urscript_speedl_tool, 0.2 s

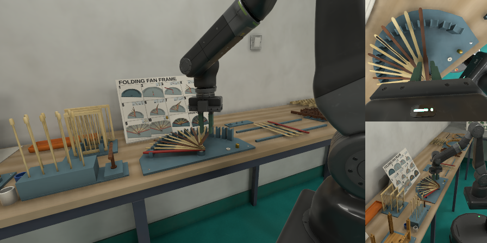R 75 202 593, 0 100 1, 93 0 -37, 21. Base. Camera 266, -2 27 96, 100 6 0

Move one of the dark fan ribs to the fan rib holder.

speedl(in_tool([-0.008, -0.001, 0.027, 0.00, 0.00, -0.02]), a=5)
rq_move(206)
set_base([0.000, 0.000, 0.00])
